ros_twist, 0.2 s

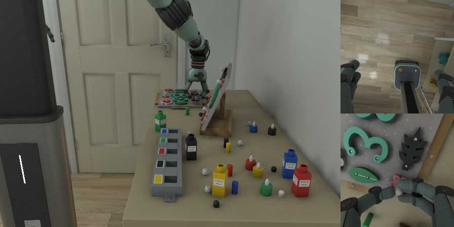R 355 -562 33, -1 5 -100, 26 -97 -5, 2, tips 0 -11 128, 12 8 130, -12 8 131. L 579 187 286, 0 0 -100, 0 -100 0, 126, tips 0 75 145, 12 -74 147, -12 -74 147. Base. Camera -923 -377 420, 94 -5 -33, -6 -100 0

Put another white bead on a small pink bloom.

right_twist: {linear: {x: -0.002, y: 0.003, z: -0.018}, angular: {x: -0.15, y: -0.01, z: 0.00}}
right_gripper: {position: 0.000}
right_thumb: {thumb_x: 0.000, thumb_y: 0.000, thumb_z: 0.000}
right_index: {index_x: 0.000, index_y: 0.000, index_z: 0.000}
right_middle: {middle_x: 0.000, middle_y: 0.000, middle_z: 0.000}
left_twist: {linear: {x: 0.000, y: 0.000, z: 0.000}, angular: {x: 0.00, y: 0.00, z: 0.00}}
left_gripper: {position: 0.126}
left_thumb: {thumb_x: 0.000, thumb_y: 0.000, thumb_z: 0.000}
left_index: {index_x: 0.000, index_y: 0.000, index_z: 0.000}
left_middle: {middle_x: 0.000, middle_y: 0.000, middle_z: 0.000}
cmd_vel: {linear: {x: 0.000, y: 0.000}, angular: {z: 0.00}}
